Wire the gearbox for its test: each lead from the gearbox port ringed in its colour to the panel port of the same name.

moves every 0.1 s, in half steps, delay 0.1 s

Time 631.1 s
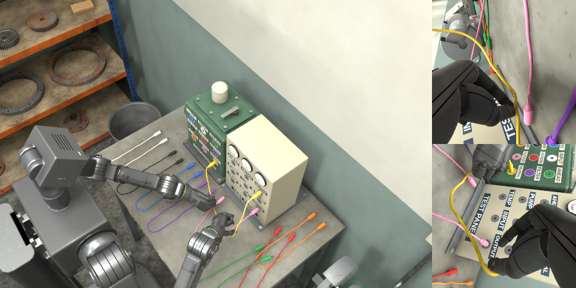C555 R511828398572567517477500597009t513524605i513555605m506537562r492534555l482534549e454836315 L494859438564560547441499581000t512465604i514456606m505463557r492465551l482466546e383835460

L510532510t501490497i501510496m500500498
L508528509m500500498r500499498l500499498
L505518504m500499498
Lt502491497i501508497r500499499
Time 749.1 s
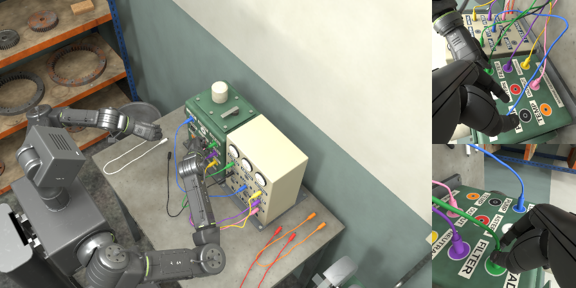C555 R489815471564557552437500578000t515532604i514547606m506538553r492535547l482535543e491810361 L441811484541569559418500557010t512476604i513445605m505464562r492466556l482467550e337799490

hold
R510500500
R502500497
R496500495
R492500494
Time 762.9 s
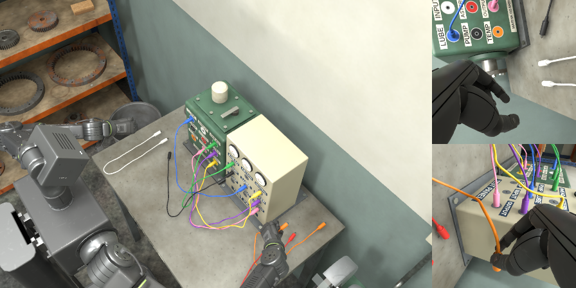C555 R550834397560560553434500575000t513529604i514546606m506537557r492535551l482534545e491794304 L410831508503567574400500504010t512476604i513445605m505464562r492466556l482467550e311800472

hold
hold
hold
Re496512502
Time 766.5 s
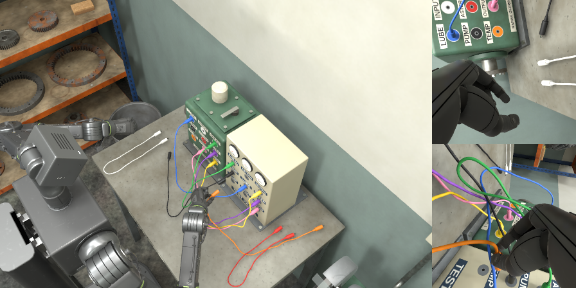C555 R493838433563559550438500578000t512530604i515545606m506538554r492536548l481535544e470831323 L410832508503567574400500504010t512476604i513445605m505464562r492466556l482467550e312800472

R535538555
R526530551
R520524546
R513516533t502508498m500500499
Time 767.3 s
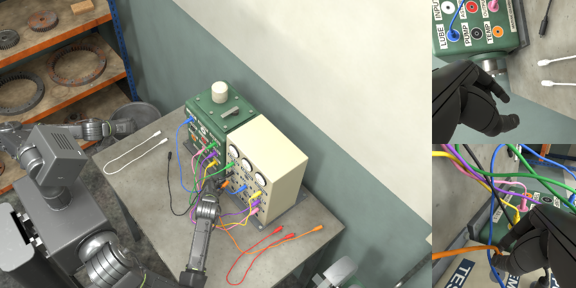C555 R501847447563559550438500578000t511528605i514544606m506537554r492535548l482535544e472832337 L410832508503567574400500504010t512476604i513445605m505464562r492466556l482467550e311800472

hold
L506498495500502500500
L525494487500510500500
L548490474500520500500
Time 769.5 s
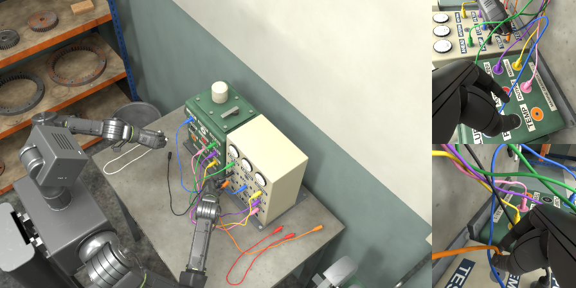C555 R501847447563559550438500578000t511528605i514544606m506537556r492535550l482534546e472832337 L444821482540567562416500554010t512476604i513445605m505464562r492466556l482467550e338805488

R509498492
R509498495
R507498498
R507498501t502508498i501493498m500500501r500499501
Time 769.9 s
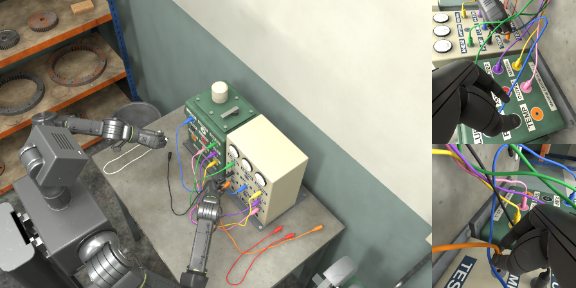C555 R502847446563559550438500578000t511529605i514544606m506537556r492535550l482534546e473831336 L444820483540567562416500554010t512476604i513445605m505464562r492466556l482467550e338805488

R506498502t502509498i501492497r500499500
R506498502500500500500i501491497m500500499l500500499
R508498503t503510497i502490496r499501499
R508496503t503511497i502489496m500500498r499501498
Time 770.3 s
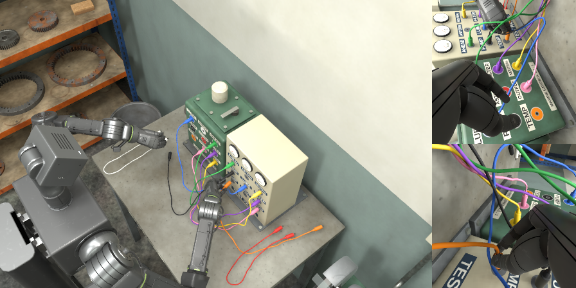C555 R503847446564559550438500578000t511529605i514544606m506537557r492535550l483534546e473831336 L444820483540567562416500554010t512476604i513445605m505464562r492466556l482467550e338805488

R508496506m500500498l500501499e499500512
R505496509501500498500t502511497
R506496515504500495500
R511496516505500494500
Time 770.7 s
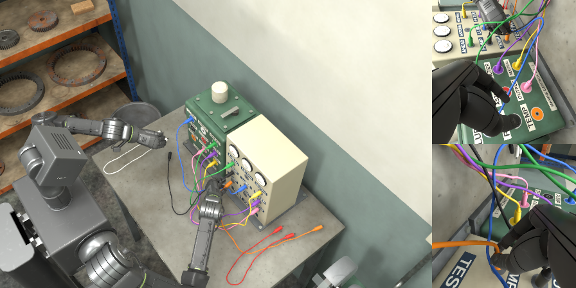C555 R504847447564558550438500578000t512529605i514544606m506537554r491535549l483534544e473831337 L444820482540567562416500554010t512476604i513445605m505464562r492466556l482467550e338805488

R515498514508500493500
R520500513508500493500
R523500513
R523500513504500495500
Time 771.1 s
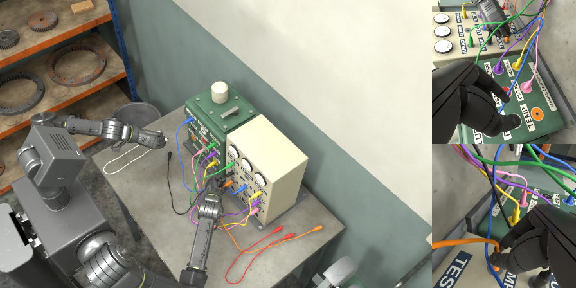C555 R504846449566554552438500578000t514529605i514544606m506537554r491535549l483535544e473832338 L444820482540567562416500554010t512476604i513445605m505464562r492466556l482467550e339805488

hold
hold
hold
hold
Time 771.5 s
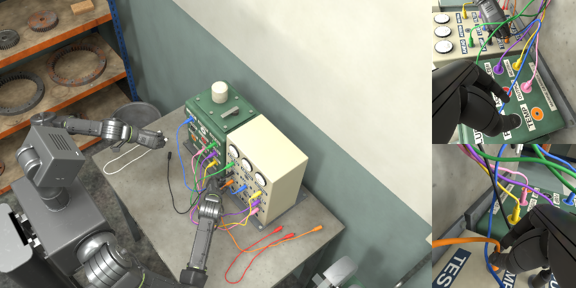C555 R505846449567552553437501578000t515529605i514544606m506537554r491535549l483535544e473831338 L443820482540567562416500554010t512476604i513445605m505464562r492466556l482467550e338805488

R512500504
R506500499
R501500496
R496500492
R496498492
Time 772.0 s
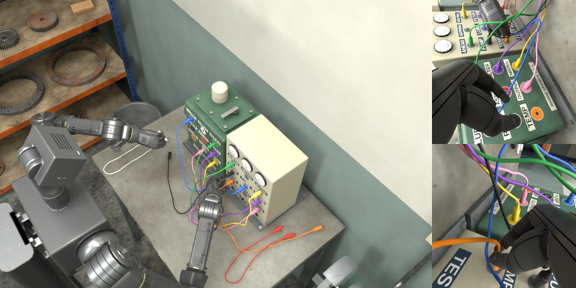C555 R505846449567552553438501578000t514529605i514544606m506537554r491535549l483535544e472832338 L444820483540567562416500554010t512476604i513445605m505464562r492466556l482467550e339805488

hold
hold
R498498496
R498498496
hold
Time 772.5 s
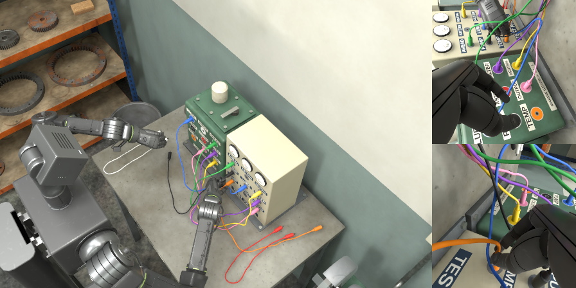C555 R504847449567552553438501578000t513530605i514545606m506537554r491535548l483535544e472832337 L444821483540567562416500554010t512476604i513445605m505464562r492466556l482467550e338805488

Rt501509497i502491497
Rt500503499i500498499m500500503r500500501l500500501
Rt500497499i499507499m500499506r500499505l500499504
Rt500495499i498509499m500499507r500499504l500499503
Rt500494500i498510499m500500505l500499502
Ri499506500r500500502l500499503
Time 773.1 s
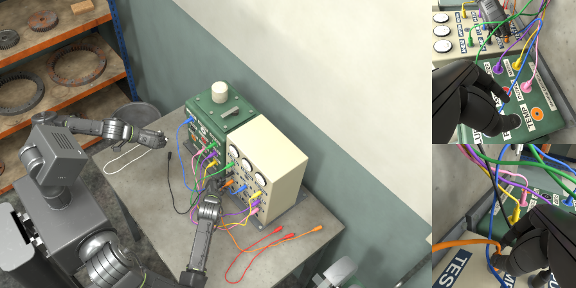C555 R504846448567552553438501578002t513528604i513549605m506536560r491535552l482534547e472832337 L444820482540567562416500554010t512476604i513445605m505464562r492466556l482467550e338805488

Rt500498500i500502500
Rr500500502l500499503
Rl500500503
hold
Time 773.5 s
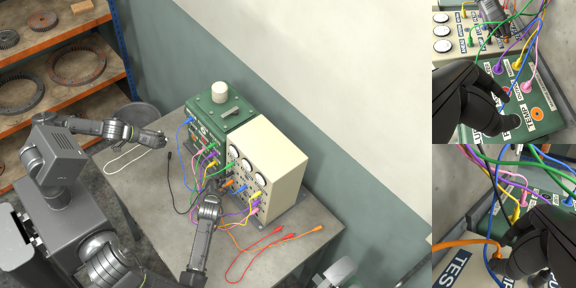C555 R504846448567552553438500578009t513524604i513555605m506537562r491534554l482532550e472832337 L444821482540567562416500554010t512476604i513445605m505464562r492466556l482467550e338805488

Rr500499501
hold
hold
hold
R485486486
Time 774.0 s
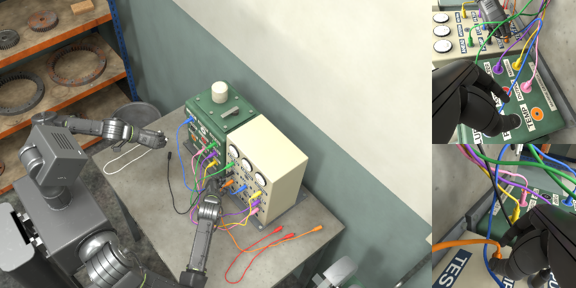C555 R504846448567552553438500578009t513524604i513555605m506537562r491534556l482533552e472832337 L444820482540567562416500554010t512476604i513445605m505464562r492466556l482467550e338805488

R468474473l500500499
R448456452499500502500
R438446436498500503500
R437434418495502506500l500500499e483500441
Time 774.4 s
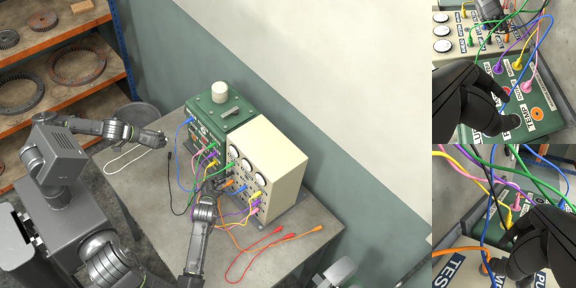C555 R499842444567552553438500578009t513524604i513555605m506537562r491533556l482533551e470833334 L444821483540567562416500554010t512476604i513445605m505464562r492466556l482467550e338805488

R444430406494502508500e489492433
R460432392493504509500
R480438386493504509500
R514454381494504508500
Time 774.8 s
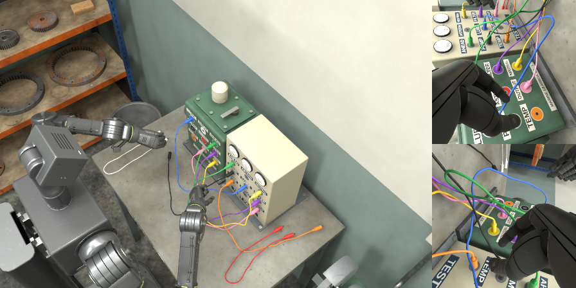C555 R490831429565557550439500579009t513524604i513555605m506537562r491533556l482533550e468832323 L444821483540567562416500554010t512476604i513445605m505464562r492466556l482467550e338805488

R544472382
R567486385498502503500e516400373
R578492386499502502500e510386376
R584494388500504500500e506374388
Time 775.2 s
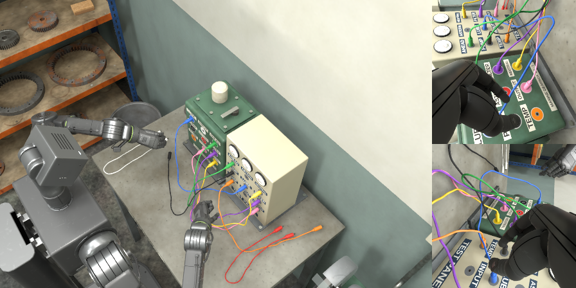C555 R497827409564560548440500580009t513524604i513555605m506537562r491533556l482533550e471820303 L444820482540567562416500554010t512476604i513445605m505464562r492466556l482467550e338805488

R588498394e507368404
R596506413e512386436
R604518434e515426471
R611534468498504499500e520488510
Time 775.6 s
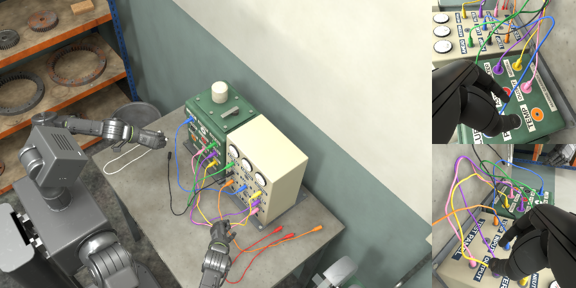C555 R512827393564560548441500580009t513524604i513555605m506537562r491533556l482533550e472799286 L444820482540567562416500554010t512476604i513445605m505464562r492466556l482467550e338805488

R612548493
R605556518
R599560532
R595562541500500500500
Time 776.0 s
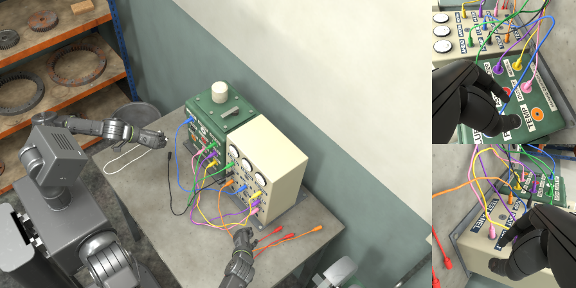C555 R530835391565560546442500582009t513524604i513555605m506537562r491533556l482533550e475801290 L444820482540567562416500554010t512476604i513445605m505464562r492466556l482467550e338805488

R590562544
R578554540
R561544535
R537528524
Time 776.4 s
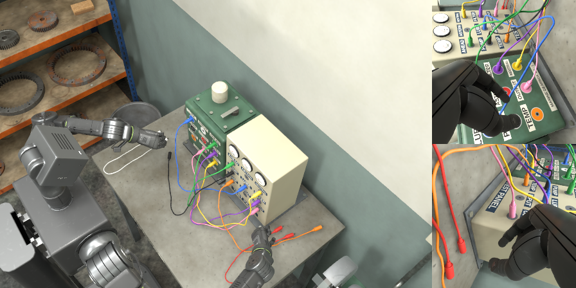C555 R546845397565560546442500582009t513524604i513555605m506537562r491533556l482533550e479813305 L444820482540567562416500554010t512476604i513445605m505464562r492466556l482467550e338805488

hold
hold
hold
hold
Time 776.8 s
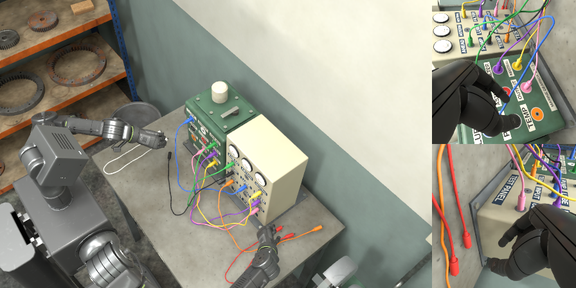C555 R549848400565560546442500581009t513524604i513555605m506537562r491533556l482533550e481816311 L444820482540567562416500554010t512476604i513445605m505464562r492466556l482467550e338805488

hold
R500514513500496500500
R502530524500494500500t500505499i500496499r500500499l500500499
R503546535500490500500t500501500i500499500l501500500
R505554539500490500500t500501500
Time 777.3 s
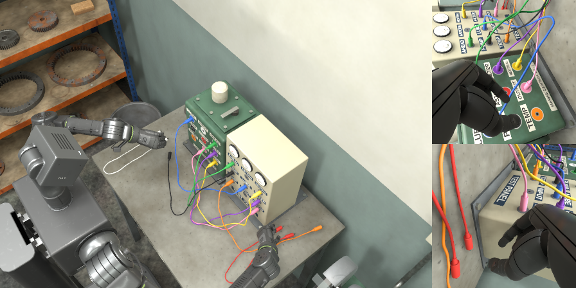C555 R549850401564560547441500581008t513525604i513554605m506537562r492533556l482533550e482817314 L444820482540567562416500554010t512476604i513445605m505464562r492466556l482467550e338805488

R504558541500488500500t501505499i501496499m500500499r500501499l500500499
R504558541500490500500t500499500i500501500m500500501r500500501l499500500
R502554530501492498500t500503499i500497499m499500500r500501500l500500499
R499546517t499498501i499502501m500500501r500500501l500500501
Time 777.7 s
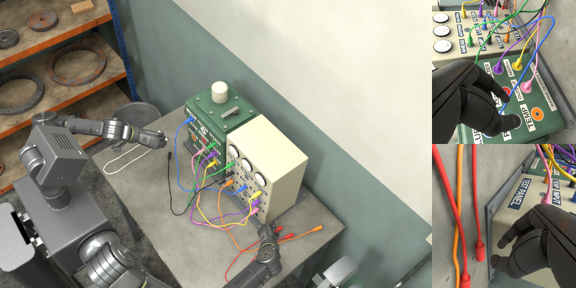C555 R551859408561560551436500577003t513528603i513551604m506536562r492534555l482533550e482821324 L444820482540567562416500554010t512476604i513445605m505464562r492466556l482467550e338805488

R498534506t500501500i500500501l501500500
Rt501505499i501496499m500500498r500500498l500501499
R498508499t500499500i500499500m499500500r500499500l501500500
Rt500497501i500501500m500500501r500500501l500500501
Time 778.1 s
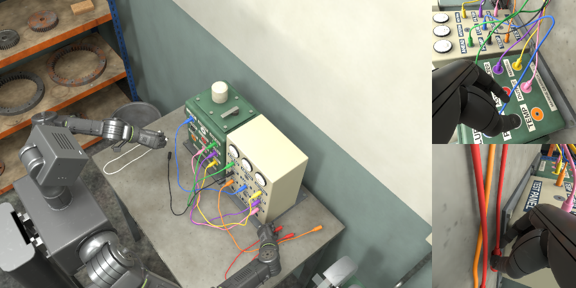C555 R551866410560560553434500575003t513529604i513552605m506536562r492534555l482533550e482823329 L444820482540567562416500554010t512476604i513445605m505464562r492466556l482467550e338805488

Rm500500501r500500501
Rt500500501i500499501
Rt500504500i500497500
Rt500505500i500496500
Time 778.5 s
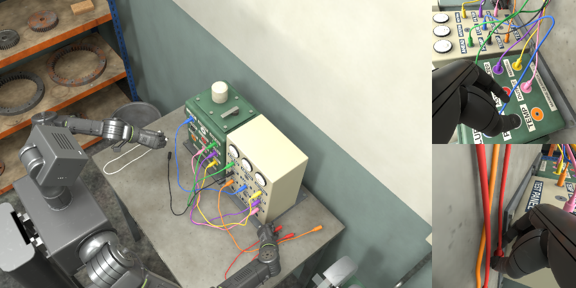C555 R551866410560560553434500575005t513526604i513552605m505536562r492534556l482533550e482823329 L444820482540567562416500554010t512476604i513445605m505464562r492466556l482467550e338805488

Rt500505500i500495500
Rt500501500i500499500
Rt501505498i501494498m500500499r500500499l500500499
Ri501495498m500500497r500500498l500500498
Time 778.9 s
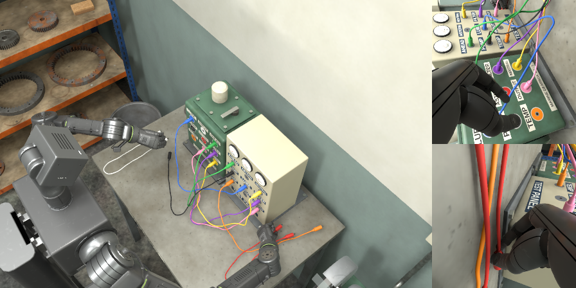C555 R551866410560560553434500575000t513530605i513549606m505536562r492534556l482533550e482823329 L444820482540567562416500554010t512476604i513445605m505464562r492466556l482467550e338805488

Rr500500497
R498496499m500500497l501500498
R497482498t500504499r500500498l501500498
R494466495m500500498r500501498
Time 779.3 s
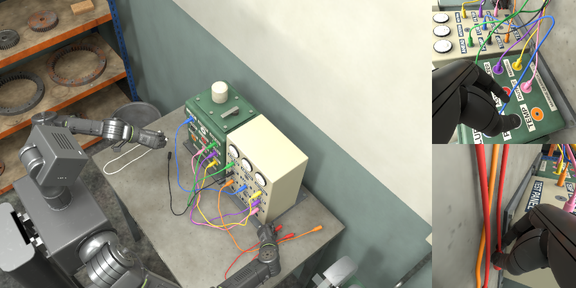C555 R551866410560560553434500576000t513531604i513548605m505537559r492534553l482533548e482823329 L444820482540567562416500554010t512476604i513445605m505464562r492466556l482467550e338805488

R484446488
R475436480
R468438475
R470448477e501480447
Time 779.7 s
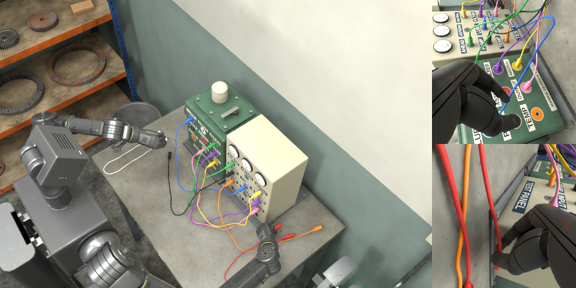C555 R549859409561560552435500576000t513531604i514548605m505537558r492534551l482533547e482821324 L444820482540567562416500554010t512476604i513445605m505464562r492466556l482467550e338805488

R478466486t500506499i500495499l500501499
R488482493i501494498m500500499r500500499
Rt500504499i500496499
Ri501496499
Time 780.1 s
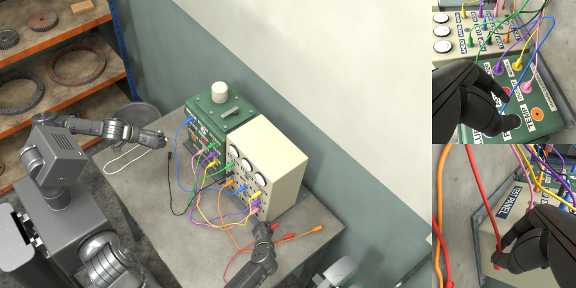C555 R545852406561560552435500576000t513531604i513548605m505537557r492535551l482534546e481819317 L444820482540567562416500554010t512476604i513445605m505464562r492466556l482467550e338805488

hold
hold
R490478490
R478454483
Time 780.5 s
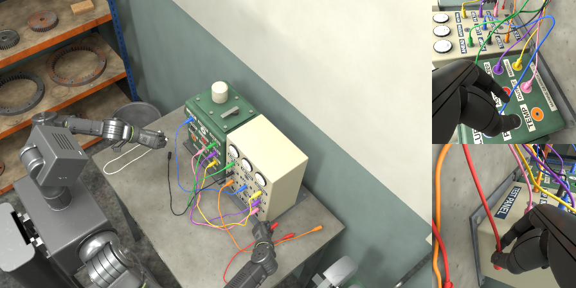C555 R545852406560560553434500576000t513531604i514548606m505537557r492534550l482534546e481819317 L444820482540567562416500554010t512476604i513445605m505464562r492466556l482467550e338805488

R462424471
R451402462
R445388457
R440380456t501506498i500494498
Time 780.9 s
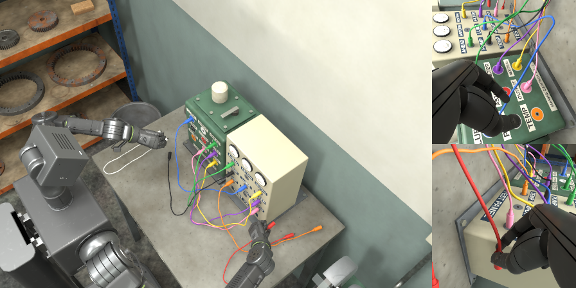C555 R541842402561560552435500576000t513531604i514548606m505537557r492534550l482534546e481814308 L444820482540567562416500554010t512476604i513445605m505464562r492466556l482467550e338805488

R433380466t501507498i501493498
R425382479t501508498i501492497m500500499r500501499l500500499
R414392506499500502500m500501498r500501498
R406408533t501508497i501492497l500501498
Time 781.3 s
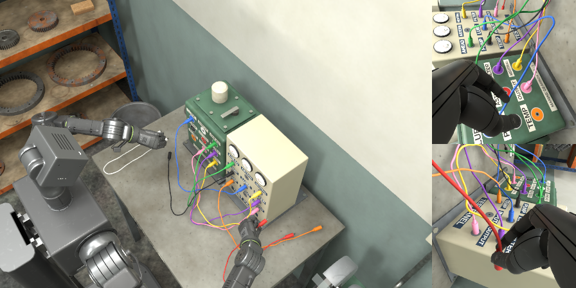C555 R531823396561560552435500576000t513532604i514547606m505537556r492535550l482534546e480802295 L444820482540567562416500554010t512476604i513445605m505464562r492466556l482467550e338805488

R404428562499502502500t501509497m500500498
R403446582500502503500r500501499
R405458596500502503500
R406464602500502503500t500507498i501493498
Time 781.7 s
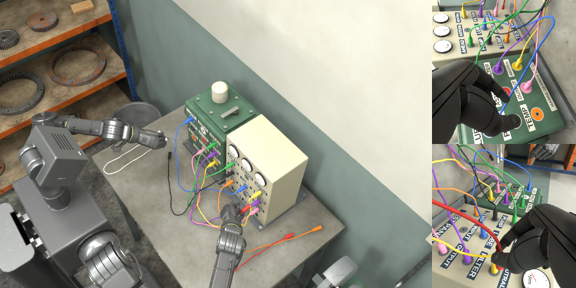C555 R515811404561561551436501577000t513532604i513547605m505537554r492536548l482535544e484798297 L444820482540567562416500554010t512476604i513445605m505464562r492466556l482467550e338805488

R405466603499502502500t501505499i501496499m500500501r500499501
R411472601499504502500m500500502l500499501
R444494591r500499502l500499502
R485520577i500495498m500500502
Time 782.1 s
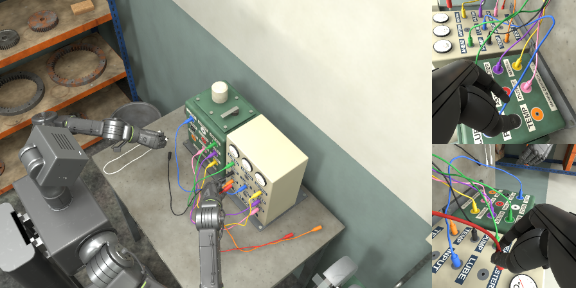C555 R501806421561562549437501578000t513531605i514548606m505537555r492535549l482535544e489808316 L444820482540567562416500554010t512476604i513445605m505464562r492466556l482467550e339805488

R524538554t500506498i500494498m500500501
R545542530502500501500t500508498i501492498
R557536509t500509497i501492497m500500499r499500499l500500499
R555528497t501509497i502491497m500500498
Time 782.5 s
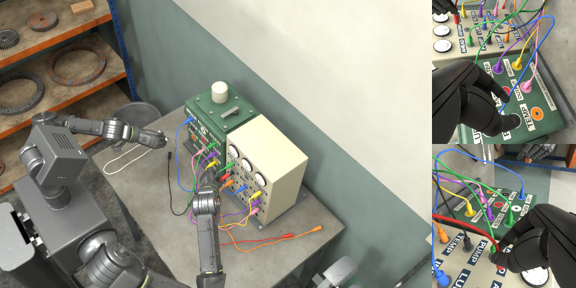C555 R501810432561562548438500578000t512532605i513548606m505537556r492535550l482534546e490813327 L444821483540567562416500554010t512476604i513445605m505464562r492466556l482467550e338805488

R552522492500500500500r500501498l500501498
R547518491t501506498i501494498r500500499l501500500
R533512493m500500501r500500501
hold
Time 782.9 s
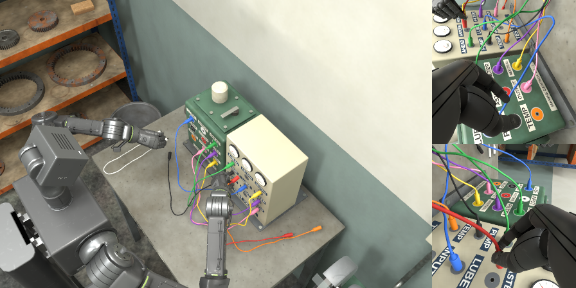C555 R510814432561563549438500578000t512532605i514547606m506537555r492535548l482534544e490812325 L444820482540567562416500554010t512476604i513445605m505464562r492466556l482467550e338805488

Rm500500502l500500501
hold
hold
R501500496
R503504492
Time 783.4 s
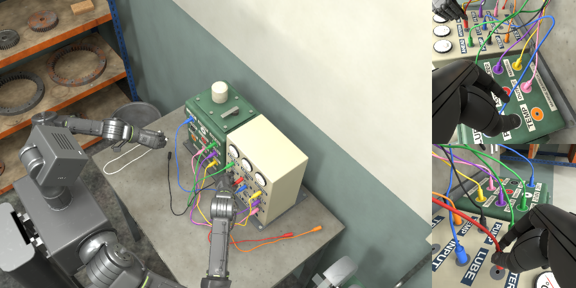C555 R513815431561563549438500578000t512531605i514547606m506537557r491535550l482534545e490811325 L444820482540567562416500554010t512476604i513445605m505464562r492466556l482467550e338805488

R505504494
R505504494
R504502498
R503500500
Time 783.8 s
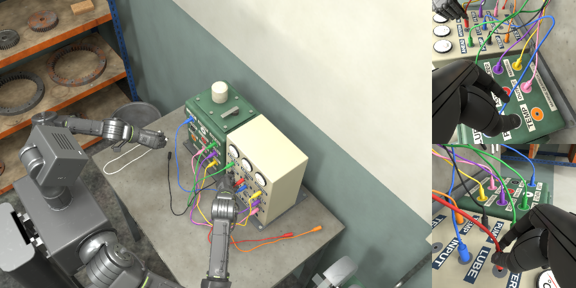C555 R514816431561563549438500578000t512531605i514547606m506537557r491535550l482534545e490811324 L444820482540567562416500554010t512476604i513445605m505464562r492466556l482467550e338805488

R503498502
R503498502
R505498504
R505498504
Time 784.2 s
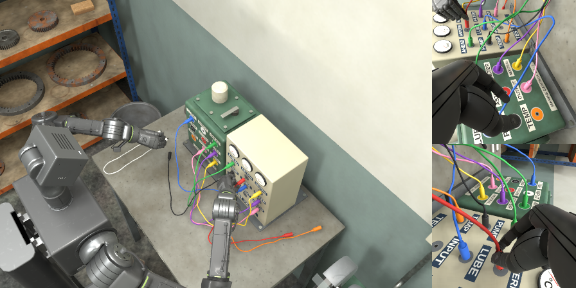C555 R514816431561563549438500578000t512531605i514547606m506537557r491535550l482534545e490811324 L444820482540567562416500554010t512476604i513445605m505464562r492466556l482467550e338805488

R505498504
R504496505
R505496509501500498500
R507496511502500497500
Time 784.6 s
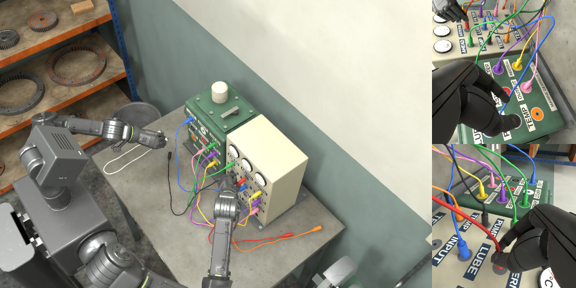C555 R515816432561563549438500578000t513531605i514547605m506537557r491535550l482534545e491811325 L444820482540567562416500554010t512476604i513445605m505464562r492466556l482467550e338805488

R511498511504500495500t500507498r500500501
R516500512505500494500t499508498i501493498
R519500512505500494500t498509497m500500499r500500499
R521502512t498510497i501491497m500500498l500500499
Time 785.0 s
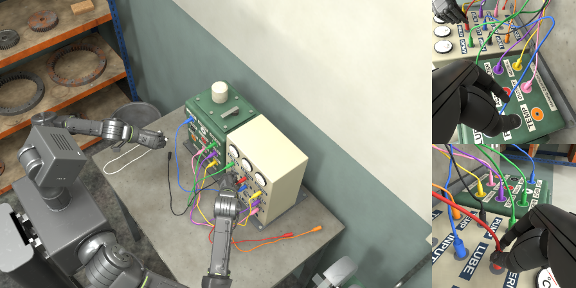C555 R516815433562561550437500578000t514531605i514547605m506537557r491535551l482534546e491811327 L444820482540567562416500554010t512476604i513445605m505464562r492466556l482467550e339805488

R521502512502502497500t497510497r500501498
Rt499510497m500500498l500501498
R520504510501502498500
hold
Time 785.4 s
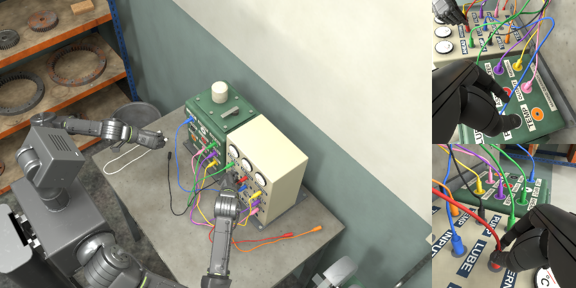C555 R517815434563559550437500578000t515532605i514547605m506537555r492536549l481534544e491812327 L444820482540567562416500554010t512476604i513445605m505464562r492466556l482467550e339805488

hold
R508502503
R503500500
R497500498
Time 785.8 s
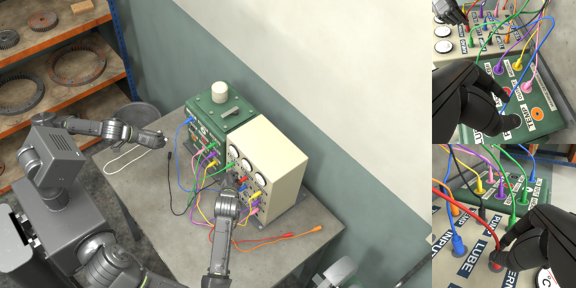C555 R517815434563559551437500578000t515532605i514547605m506537554r492536548l481535543e491812327 L444820482540567562416500554010t512476604i513445605m505464562r492466556l482467550e339805488

R492500494
R492498494
hold
Rt500509497i501492497r500500499
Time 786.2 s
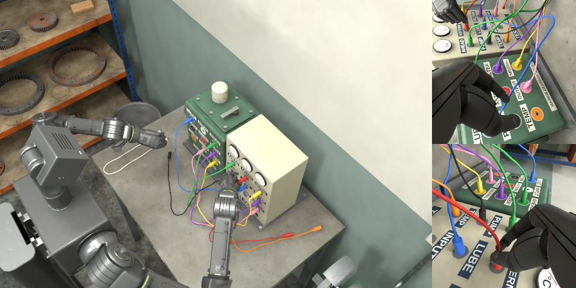C555 R516815434564559550438500578000t514532605i513547606m506537554r492536548l481535543e490812326 L445821483540567562416500554010t512476604i513445605m505464562r492466556l482467550e339805488

Rt501506498i501494498m500500501r500499500l501500501
Rt500506498r500499501l501499501
R495498496m500500502r500499502l501499502
Rt500505498i501495498
Rt500500499i500500499m500499504r500500502l500500502
Rt500495500i500505500m500500504r500500503l500500503
